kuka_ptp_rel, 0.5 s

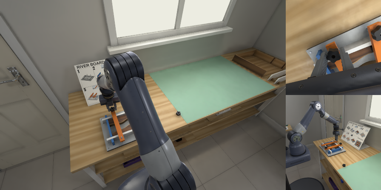R joints -8 50 74 0 56 -161, 575 76 870, 0 0 -100, -18 -98 0, 31. Torso joints 496. Base. Camera 15 120 1524, 64 -30 -71, -42 -91 0

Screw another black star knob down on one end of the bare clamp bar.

PTP_REL {A1 0.15, A2 0.86, A3 0.19, A4 0.17, A5 -0.98, A6 21.50}
GRIP(0.3)
